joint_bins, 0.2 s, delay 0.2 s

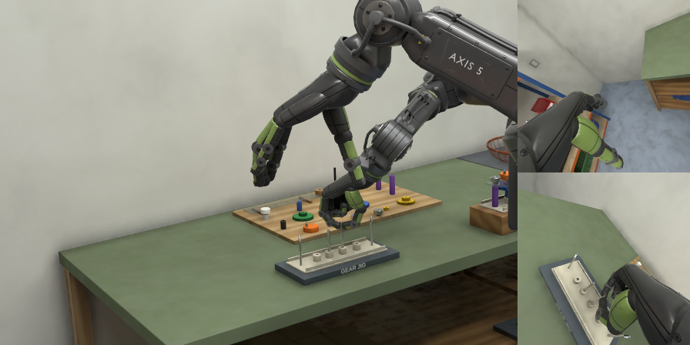R joints 83 47 -102 125 37 -81 99, 451 -160 922, 3 1 -100, 98 -20 3, 0, tips 17 35 106, 19 52 108, 7 44 69, -10 41 61, -21 40 55. L joints 60 112 -28 110 109 -81 9, 312 476 1224, 0 0 -100, -100 0 0, 96, tips 15 12 123, 21 -106 124, 4 -106 125, -13 -107 122, -28 -104 102. Torso joints 449. Base. Camera 6 1472 1517, 34 -90 -26, -94 -34 -6

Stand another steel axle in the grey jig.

128 128 128 128 128 128 128 0 128 128 128 128 128 128 128 128 128 128 128 128 128 128 128 128 128 128 128 128 128 128 255 128 128 128 128 128 128 128 128 128 128 128 128 128 128 128 128 128 128 128
